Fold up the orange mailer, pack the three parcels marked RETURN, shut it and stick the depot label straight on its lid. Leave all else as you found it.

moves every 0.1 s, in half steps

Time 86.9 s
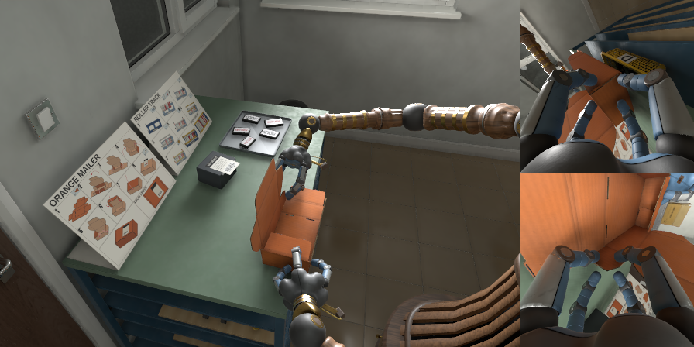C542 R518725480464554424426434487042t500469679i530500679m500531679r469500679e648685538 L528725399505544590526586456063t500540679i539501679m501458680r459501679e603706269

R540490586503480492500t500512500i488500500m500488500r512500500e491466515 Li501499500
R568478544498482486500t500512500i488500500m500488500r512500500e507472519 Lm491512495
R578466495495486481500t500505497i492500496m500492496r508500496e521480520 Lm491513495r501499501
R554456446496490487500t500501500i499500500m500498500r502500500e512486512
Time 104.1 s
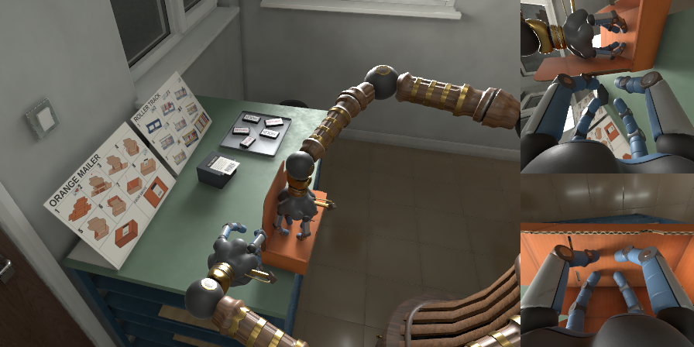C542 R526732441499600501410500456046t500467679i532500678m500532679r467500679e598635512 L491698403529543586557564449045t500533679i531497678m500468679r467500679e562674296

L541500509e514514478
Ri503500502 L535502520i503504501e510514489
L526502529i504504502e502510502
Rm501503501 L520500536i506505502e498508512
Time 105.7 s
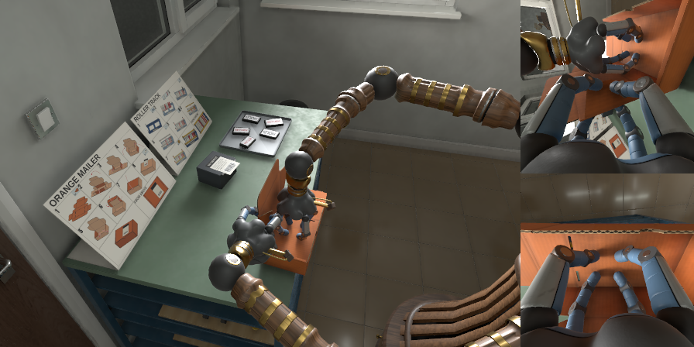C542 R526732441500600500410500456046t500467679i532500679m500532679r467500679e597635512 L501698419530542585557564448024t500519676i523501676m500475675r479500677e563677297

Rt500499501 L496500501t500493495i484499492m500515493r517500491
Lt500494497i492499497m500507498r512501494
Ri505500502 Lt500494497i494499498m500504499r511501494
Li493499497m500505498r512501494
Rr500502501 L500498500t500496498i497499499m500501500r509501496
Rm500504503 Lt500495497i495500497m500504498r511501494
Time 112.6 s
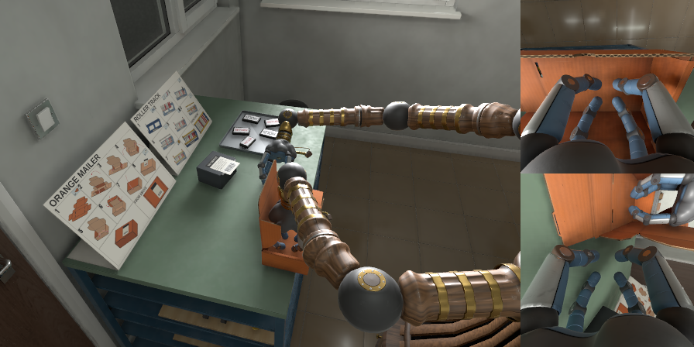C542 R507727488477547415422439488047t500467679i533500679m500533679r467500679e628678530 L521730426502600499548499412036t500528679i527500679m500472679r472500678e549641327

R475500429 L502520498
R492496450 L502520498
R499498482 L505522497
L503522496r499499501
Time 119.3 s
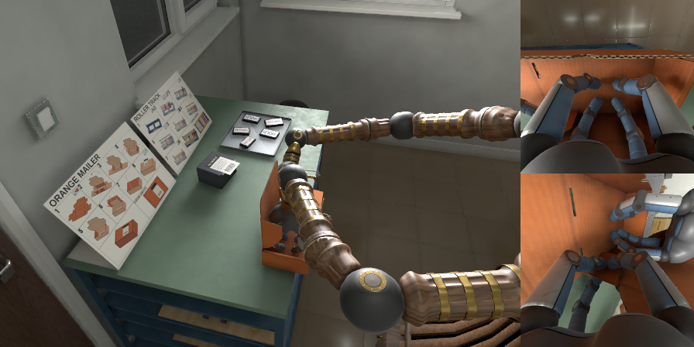C542 R514727456476547415423438487017t500485673i515498673m498521676r480502676e634688528 L521731426501600500548499412036t500528679i529500679m499472679r473499679e549642328

R504498499t500488504i515501504m503511502r489497502 Li500500501r491506503
R506498503t500488504i519502505m504513503r487496503 Lt500502500
R510500524t500491503i518503505m503513503r487497503 Li499500500m501491504
R514500547t500494502i514502504m501506502r496499502e512496512
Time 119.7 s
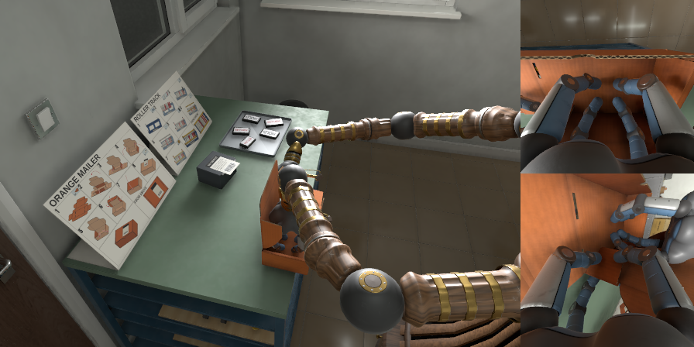C542 R515726457476547415423438487040t500472677i530499677m500532678r468500678e636689529 L521731426501600500548500412037t500528679i529500679m499472679r471501679e549643327

R517500558i504501502m499500501r500501501e514494514
R517500558i496500500m499497500r503501500e512494512 Lr493502504
R515500557e511494510 Lt500501501m502491504r494502504
R521498554i495500499e514494513 Li499499501
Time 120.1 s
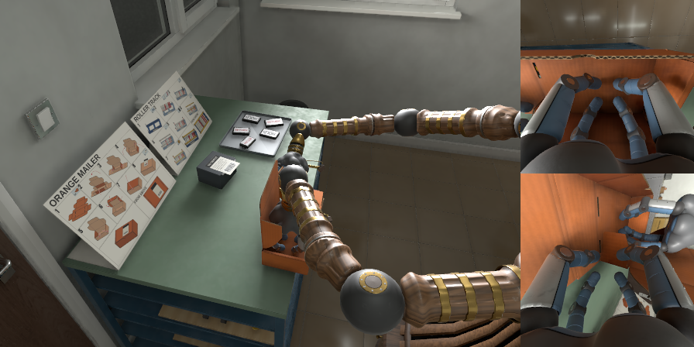C542 R519727471476547415423438487046t500468678i535500679m500534679r467500679e640688533 L521731426500600500548500412037t500529679i529501679m499472679r471502679e549643327

R543494548m500499500e535498520 Lt500500501m502491504r494501504
R566490540502500500500e560502530 Li498499500
R582488530504500499500 Lr494501503
R592488522504498499500 Lm502492503r494500503
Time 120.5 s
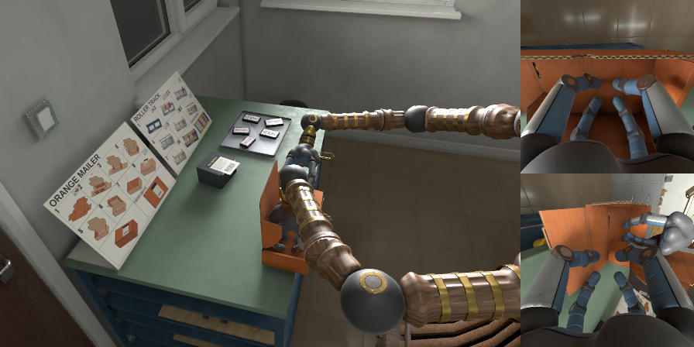C542 R532725481476549416423438487046t500468678i533500679m500533679r467500679e654688539 L521731426500600500548500412037t500528679i528500680m499471679r472502679e549643327

R597494504e586518519
R598502486500498500500e590524509 Lt500501500i499499499
R595508476498498502500e589532499 Lr494500503
R593510467e585534492 Lt500501500m502493503r494499503
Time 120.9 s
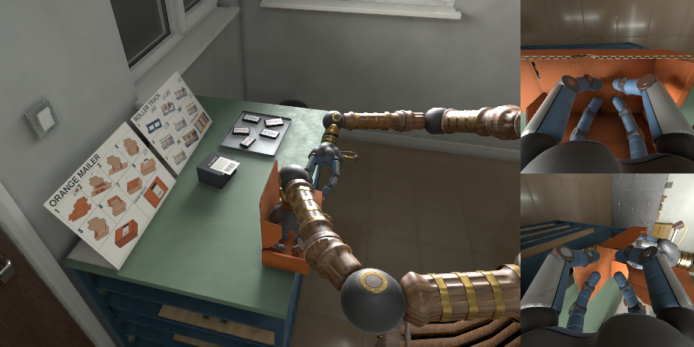C542 R553725480475549416423437486046t500468678i533500679m500533679r467500679e675694541 L521731426500600500549500413037t500528679i527499679m500471679r472502679e549643327

R579510454498498502500e571530488 Li501500500r494499503
R558508443496498501500e549526486 Li501501500
R522506433 Lt500501500r494498503
R490502429 Lt500500501
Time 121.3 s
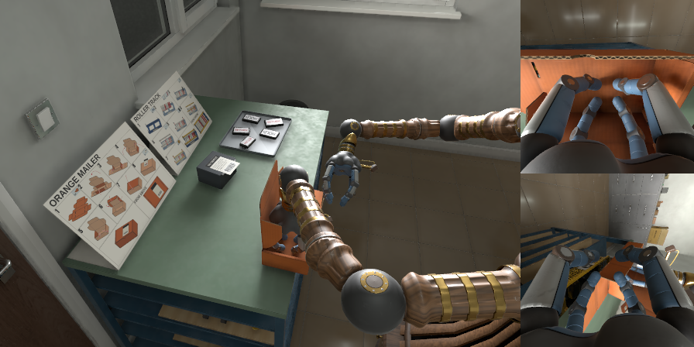C542 R566726470474547415424436488046t500468678i533500679m500533679r467500679e687700538 L521731426500600500549500413037t500528679i527500679m500471679r472501679e549643327

R486500453 Lt500500501m502494503
Lt500500501
Lt500501500r494498503
R500500500 Lr494497503
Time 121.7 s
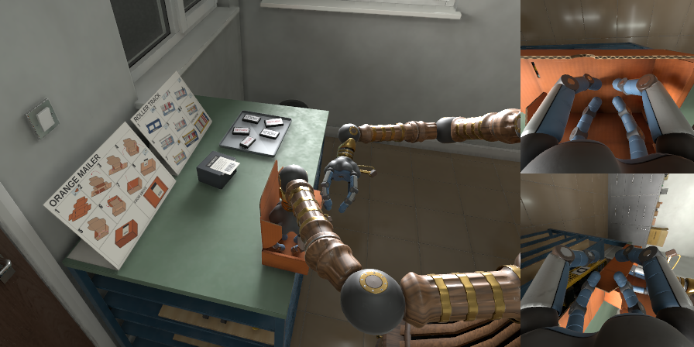C542 R564726462475547415424436487046t500468678i533500679m500533679r467500679e684701538 L521731426500600500549500413037t500528679i527500678m500471679r472501679e549643327

Lm501495503
hold
hold
R498502498 Lm501495503r494496503
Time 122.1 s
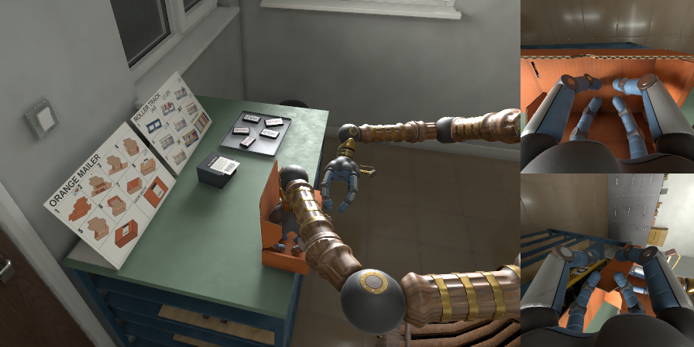C542 R563727462475547415424436487046t500468678i533500679m500533679r467500679e684701537 L521731426500600500549500413037t500528679i527500678m500471679r472501679e549643327

hold
Lt500500501m501496503
R500500498 Lr494495503
hold
R494500501
R477500506
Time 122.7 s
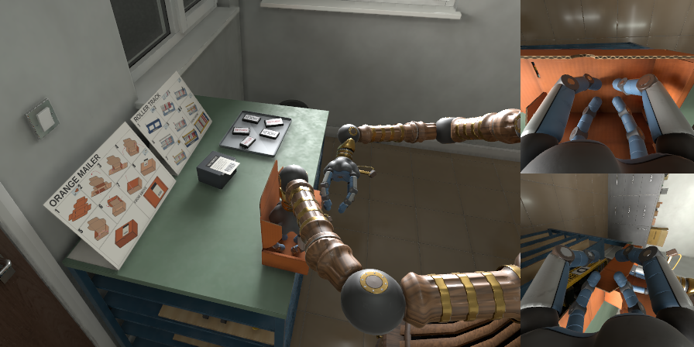C542 R563727462475547415424436487046t500468678i533500679m500533679r467500679e683701537 L521731426500600500549500413037t500528679i527500678m500471679r472500679e549643327

R464500510e463488504 Lm501497502r494495502
R460500509
R460500507r498500501
R459500503r497500501 Lt500500499r495497502
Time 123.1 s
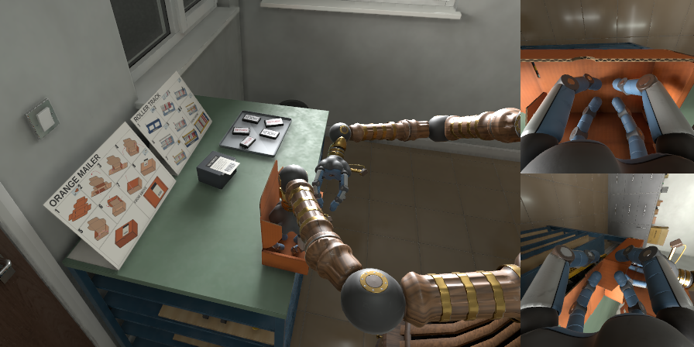C542 R555727465476547415424436487044t500468678i533500679m502532678r469500678e675699538 L521731426500600500549500413037t500528679i527500678m500471679r471499679e549643327

R461500493m497502501
R467500480 Lm501498502r496498502
R476500472r497499501e472496497
R487500467r497499501 Lt500499500i498500499m500502500r501500500
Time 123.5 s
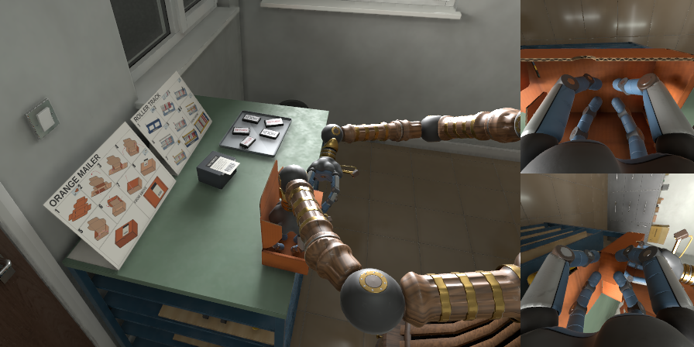C542 R548727463476547415424436487044t500468678i533500679m500531678r468501679e668698537 L521732426500600500549500413036t500528678i527500678m500472679r471498678e549643327

R496500465m499503501 Lt500496498i493500497m500507497r506501497
R496502463 Lt500494497i490500495m500511495r510502495
R494502464 Lt500494498i491500496r510502496
R492500464m501502501r497498501 Lt500494498i492500496m500508496r509501496
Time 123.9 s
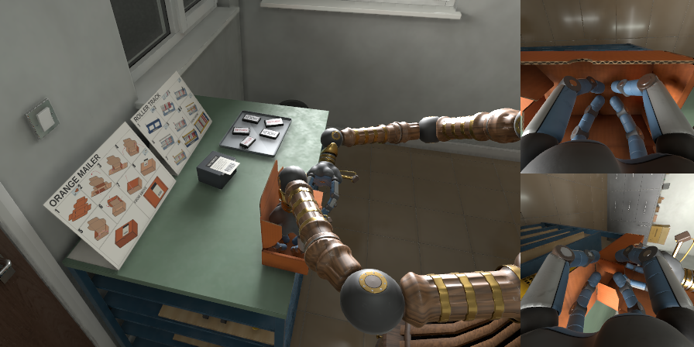C542 R546727455475547415424436487046t500468678i533500679m498533679r467501679e665699536 L521732425501600499548498413022t500523675i519500674m500481674r480500674e549643327

R490500466m502502501 Lt500495499i493500497m500507497r507500497
R490502466e479498494 Lt500497499i496500498m500504498r504500498
R494502473i495500500m502495500r504499500 Lt500508505i513500506m500487506r488500506
R499500484i490500500m501489499r510499500 Lt500511507
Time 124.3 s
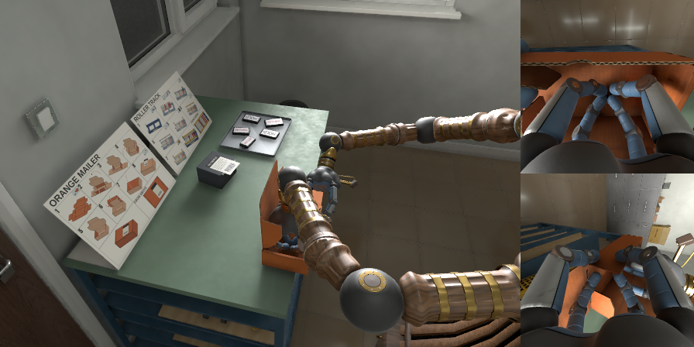C542 R544727449475547415424436487047t500467679i532500679m499533680r468501679e662699535 L521733425502600498548498413015t500519673i515500673m500485673r484500673e549643328

R502500490i501500500m501486499r512499500 Lt500512508
R503500496m500486499r513500499 Lt500512507i510499505m500489505r489500505
R505500497t500502499i495500498m501497498r503500498 Lt500513507i509499505m499489505r490499505
R505500497t500509496i483500494m501490493r510500493 Lt500514506i509499504m499489505r490499505
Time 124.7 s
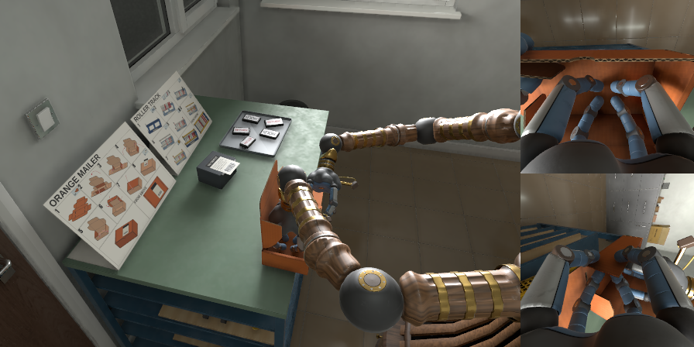C542 R544727448475547415424436487034t500468678i531500679m499521679r480500679e662699535 L521732426501600499548499412026t500522677i523501677m500477676r477501676e549643328

R505500497t500515493i473500488m501483487r516500488 Lt500515506i510499504m499489505r489499505
R504500499t500515493i475500487m501479487r519500488 Lt500515506i510499504m500489505r489499505
R502500500502500500500t500511495i478500488m501485491 Lt500515506i510499504m500489505r489499505
Rt500507497m500488493r511500494 Lt500515506i509499504m500489505r489499505
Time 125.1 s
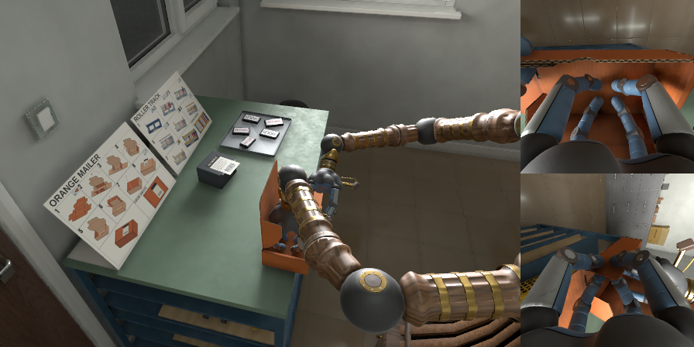C542 R545727447475547415424436487014t500479674i519500675m500512672r490500671e663699535 L521732426501600500548499412031t500525678i526500678m500475677r475500677e549643328

Lt500515506i509499504m500489505r488499505
Lt500515506m501489505
Ri482501489r511500493 Li508499504m501489505r488499505
Lt500515505m501489505
hold
Rt500506497r512500492 Lm501489504r489498504
Lt500512504
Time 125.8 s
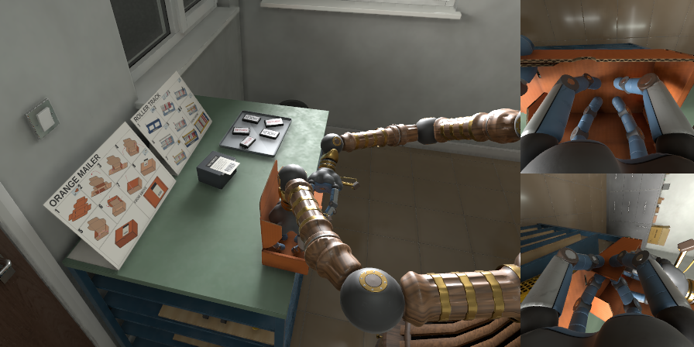C542 R545727447475547415424436487013t500479674i519500676m500512672r490500672e663699535 L521731426501600500548499413040t500531680i529500680m499471679r471500679e549643328

Lt500511504
Lt500509503i506499502
Ri482501490 Lm502491503
Rr513500492 Lt500507503i505500502
hold
Rr513500491 Lt500506502r491499503
Lt500506502i504500501m502492503
Lt500505502r492499503
Rt500505497 Lt500504502i503500501m502493503
hold
Rr514500490 Lt500503502
Lt500502502i502500501r493499503
Lm503494503
Lt500502501i501501501
Rt500503499i490501495m500493496r508500495 Lt500502501m503495503r494500503
R498500502t500501500i499500500m500499500r501500500 Lt500501501i500501501
Rt500499500i501500500m500501500r499500500 Lm503496503r494500503
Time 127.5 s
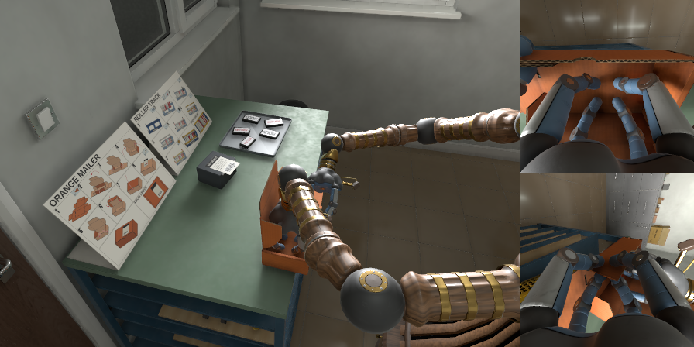C542 R545727447475547415424436487014t500479675i519500677m500512673r490500672e663699535 L521731426501600500549499413040t500530680i530500680m500471679r471499679e549643328

R495502503t500499500i501500500m500502500r498500500 Lt500500501
R494502501t500498499i501500499m500502499r498500499 Li499501500r495500502
R494500501t500498500i501500499m500503500r497500500 Lt500499500m503496502
R493500503t500492501i508501500m500512503r488500503 Lm503497502
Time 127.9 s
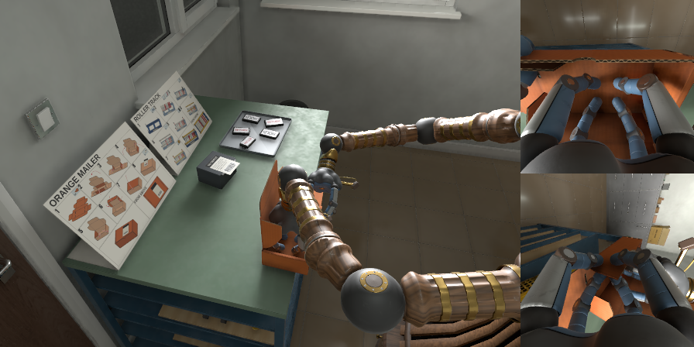C542 R545727447476547415424436487019t500476675i522498677m499515672r487500672e662699535 L521731426501600500549499413039t500530680i529500680m500471680r471499679e549643328

R493502503t500489503i511502501m501518505r485500505 Lt500499499i499502499r495501502
R498502514t500487504i512503502m501520506r485500505 Lt500498499i498502499r496501502
R508500536t500489504i510502502m501517505r490500504 Lm504498502
R515498555t500497502i504500501m501507502r493500503e522494512 Li499499499
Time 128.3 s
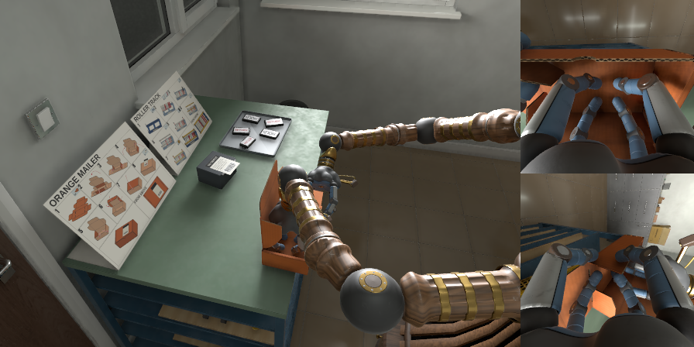C542 R545727452475547415424436487054t500462679i534501678m500535679r472500677e664699535 L521731426501600500549500413038t500529679i528501679m500472679r472500679e549643327

R518498562t500505498i493499498m500492497r503500499e524492514 Lt500498500i500499500m503497502
R518500562t500514495i482499493m500480492r513500494e522492512 Lt500497499r496500502
R519500558t500518491i474500488m500473487r522500488e521494510
R528498562498504500500t500511496i484500493m500483493r515500493e539500509 Lr496500502
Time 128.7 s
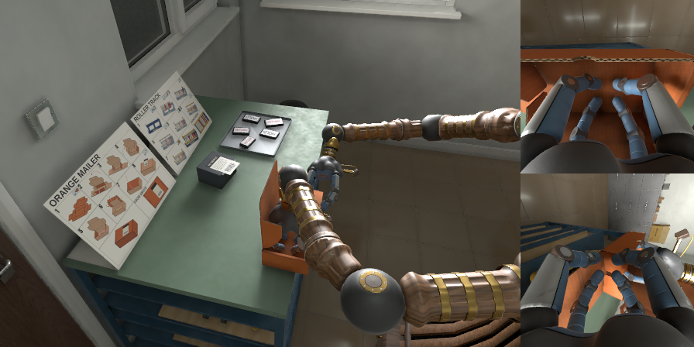C542 R549727466475547415424436487027t500474674i520500673m500520672r482500672e670698538 L521731426500600500549500413036t500527679i528501679m501472679r472501679e549643327

R547496569496516499500t500493504i511500506m500511506r489500506e578510505 Lm502497502
R563494573496524499500t500494507i512500510m500512510r488500510e610520498 Li500499500
R570494577494528501500t500501505i509500508m500509508r491500508e620524488 Lr496499502
R563514570494530501500t500508502e612526476 Lr496498502
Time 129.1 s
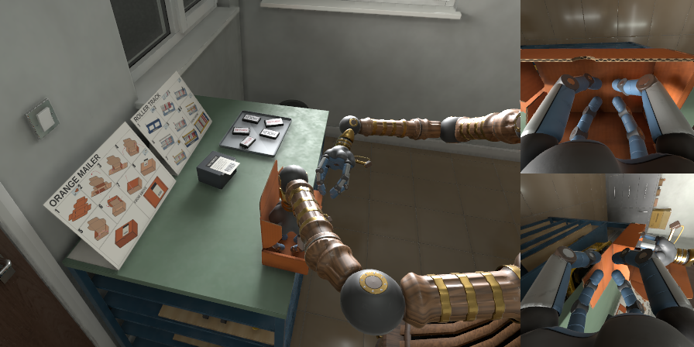C542 R561726482461544419424435502034t500472679i526500679m500526678r475500678e693702537 L521731426500600501549501413035t500526678i528501679m501472679r472501679e549643327

R543546558496530499500t500505500i495500500m500496500r504500500 Lt500501500
R520574540498528500500t500503498i495500498m500495498r505500498 Lt500501501
R500590526500526500500t500509495i485500493m500485493r515500493
R484580510500522498500t500501500i499500500m499500500r500499500e515534462 Lt500502501r496498503
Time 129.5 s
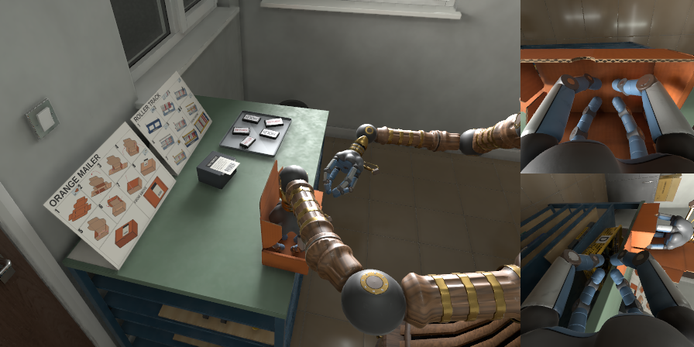C542 R566740493443541429427435520020t500480677i519500677m500520677r482500677e708711527 L521731426500600501549501413035t500526678i528500679m501472679r472500679e549643327

R469546489500516498500t500504499i494500498m500495498r505500498e493518483 Lm501498502
R459518477502514498500t500507497i490500495m500491495r509500495 Li500499501
R456508472502512498500t500498501i503500502m500503502r496500502 Lr496498503
R465504478502508500500t500495503i507500504m500506504r493500504 Lt500503501
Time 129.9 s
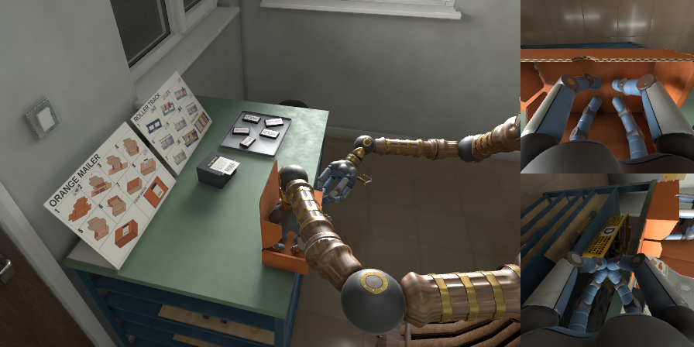C542 R557747489437542435429436528008t500486675i512500674m500513674r488500674e706715523 L521731426500600501549501413036t500527679i528500679m501472679r472500679e549643327

R484500487 Li500499500
R498498498500502500500m500503502
R500498500 Lm500498501
Rm500502501
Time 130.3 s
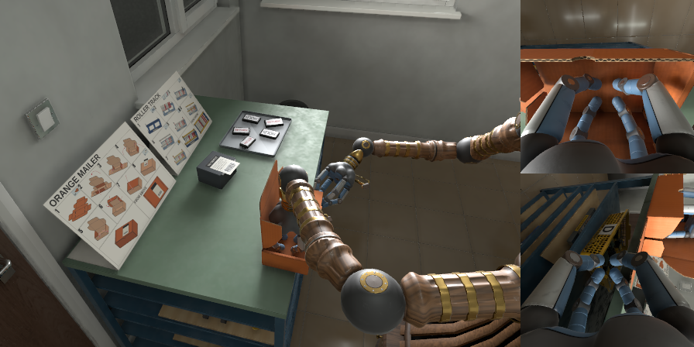C542 R555747488435542436429436530021t500479679i520500679m500519678r480500679e705715523 L521731426500600500549500413036t500528679i528500679m501472679r472501679e549643327

R500490498 L505524495497500491500r496497502
R500468498 L505524495494500485500m500499501
R498450498500498500500m500502501 L505524495493500479500
R496446497500490500500m500503501e478472533 L503524494494500477500t500499500i500501500m499499502
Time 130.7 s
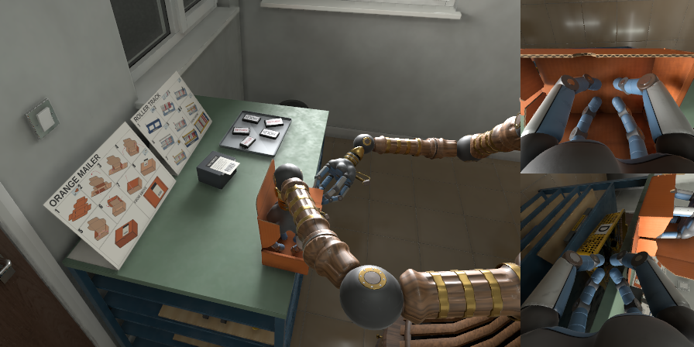C542 R555741488435542436429436529022t500479679i521500679m500520679r480500679e705714525 L520731426506600498549495413038t500529679i528499679m501471679r472500679e549644330

R496450497500478500500t500497500i503500500m500505501r497500500 L505524493495500479500m499500502
R494456497500470500500m500505501 L507526493496500485500
R491460494500464500500t500496500i504500500m500507501r495500500
R489462492500462500500t500497500i504500500m500507500
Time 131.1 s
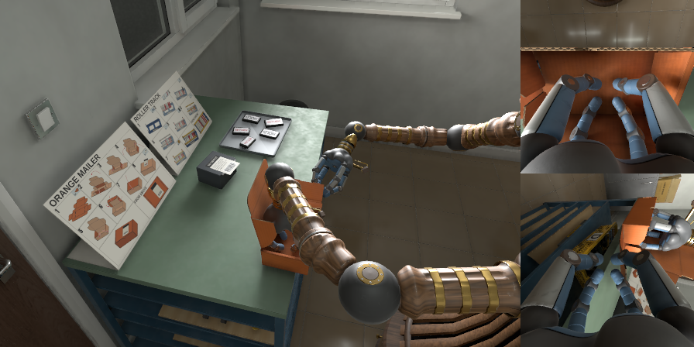C542 R555732488450542424424436514028t500476679i523500679m499524679r477500679e693706534 L520731426512599497548491413037t500528679i528500679m501472679r472500679e549644332

R490464488500464500500t500496500i504500500m501508500r495500500
R490466486500468502500t500496500i504500500m501508500r492504501e429462526
R493468481500478502500t500496500i504500501m501508501
R498470475500490500500t500496499i505500500m501508500r495500500 Lm499500502
